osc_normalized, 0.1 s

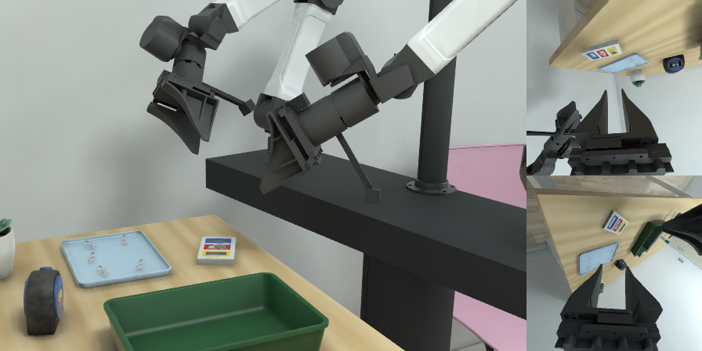R 310 -216 951, 51 58 -64, -3 76 65, 40. L 322 -7 924, 58 -61 -53, 74 67 5, 24. Camera 921 757 1197, -59 -77 -26, -80 61 1

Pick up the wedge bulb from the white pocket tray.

[0.017, 0.020, -0.004, -0.108, -0.123, 0.201, -0.07, 0.048, -0.078, -0.053, 0.027, 0.030, 0.044, 0.35]
